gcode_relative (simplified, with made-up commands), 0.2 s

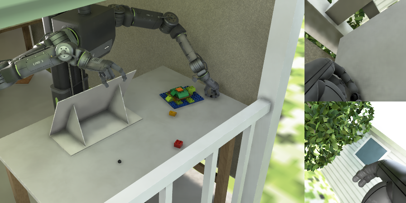R 468 -341 415, 48 13 -87, 84 22 50, 69, tips 13 -1 104, 20 80 105, 5 80 105, -8 34 55, -18 33 50. L 590 362 0, 0 0 -100, -98 -18 0, 5, tips 15 -25 91, 16 -49 91, 6 -37 56, -8 -35 49, -18 -34 45. Base. Camera 1178 -1262 1077, -43 72 -55, 86 51 0

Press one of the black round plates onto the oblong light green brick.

T1 G91 G1 X0.0 Y0.0 Z0.0 A0.0 B0.0 C0.0 S68.8
T2 G91 G1 X0.1 Y0.0 Z-0.7 A0.0 B0.0 C0.0 S0.0
